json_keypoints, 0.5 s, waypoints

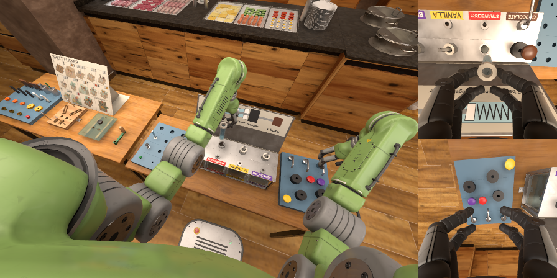R 494 -380 235, 0 0 -100, 4 100 0, 46, tips 18 -31 147, 18 31 146, -18 31 146, -18 -31 146. L 564 82 272, 0 1 -100, 5 100 1, 27, tips 18 21 147, 18 -22 147, -18 -12 144, -18 13 144. Base. Camera 101 18 834, 52 16 -84, 28 -96 0
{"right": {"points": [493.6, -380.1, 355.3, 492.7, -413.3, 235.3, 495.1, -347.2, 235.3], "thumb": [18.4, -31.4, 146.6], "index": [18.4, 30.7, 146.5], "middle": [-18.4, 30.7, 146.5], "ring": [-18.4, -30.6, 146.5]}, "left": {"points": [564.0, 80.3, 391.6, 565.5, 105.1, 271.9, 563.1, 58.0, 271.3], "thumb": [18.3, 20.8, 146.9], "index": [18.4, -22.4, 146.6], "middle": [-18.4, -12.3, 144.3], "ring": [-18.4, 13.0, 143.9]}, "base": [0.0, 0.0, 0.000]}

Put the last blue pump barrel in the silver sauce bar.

{"right": {"points": [493.7, -378.8, 355.8, 492.8, -412.2, 235.9, 495.2, -345.9, 235.8], "thumb": [18.4, -31.7, 145.7], "index": [18.4, 31.4, 146.5], "middle": [-18.4, 31.4, 146.5], "ring": [-18.4, -31.4, 146.5]}, "left": {"points": [562.9, 70.2, 389.6, 564.1, 87.2, 269.7, 562.5, 54.5, 269.5], "thumb": [18.3, 18.1, 146.1], "index": [18.4, -18.9, 146.0], "middle": [-18.4, -18.3, 146.1], "ring": [-18.4, 18.8, 145.9]}, "base": [-0.6, 0.1, 0.000]}
